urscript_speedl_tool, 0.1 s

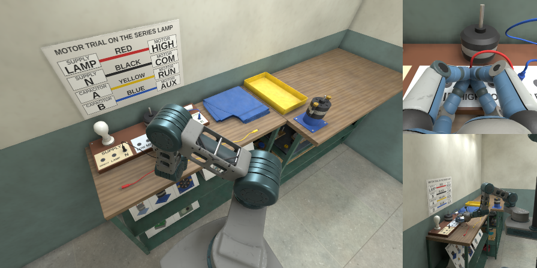R -216 690 621, -51 33 80, 72 67 18, 3, tips 0 -9 155, 9 0 154, 0 13 157, -13 0 157. Base. Camera 750, 0 74 67, 100 0 0

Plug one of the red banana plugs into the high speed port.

speedl(in_tool([0.000, 0.000, 0.000, 0.00, 0.00, 0.00]), a=5)
rq_move(228)
set_thumb([0.000, -0.044, 0.013])
set_index([0.057, 0.000, 0.019])
set_middle([0.000, 0.061, 0.019])
set_ring([-0.061, 0.000, 0.019])
set_base([0.000, 0.000, 0.00])
